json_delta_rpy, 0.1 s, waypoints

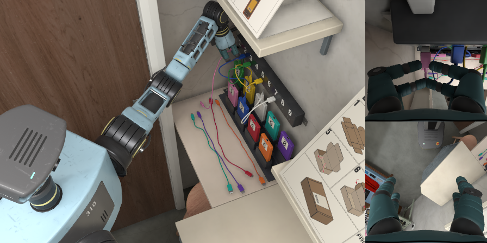R 329 -82 565, 0 0 -100, 0 100 0, 112, tips 19 -66 131, 19 66 131, -19 66 131, -19 -66 131. L 101 823 286, 13 22 -97, 76 -65 -5, 9, tips 19 11 107, 19 -14 109, -19 -5 107, -19 5 107. Base. Camera 502 -124 1240, -34 50 -80, 87 49 -6

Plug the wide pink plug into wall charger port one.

{"right": {"position": {"x": -1.1, "y": -1.3, "z": 0.1}}, "left": {"position": {"x": 8.3, "y": 9.9, "z": -0.9}, "rotation": {"roll": 3.8, "pitch": -3.5, "yaw": -0.1}, "grip": 0.00, "thumb": {"thumb_x": 0.0, "thumb_y": -12.0, "thumb_z": -8.5}, "index": {"index_x": 0.0, "index_y": 20.4, "index_z": -17.6}, "middle": {"middle_x": 0.0, "middle_y": 15.1, "middle_z": -15.0}, "ring": {"ring_x": 0.0, "ring_y": -14.5, "ring_z": -13.5}}, "base": {"forward": 0.1, "left": 0.1, "turn_left": 0.0}}
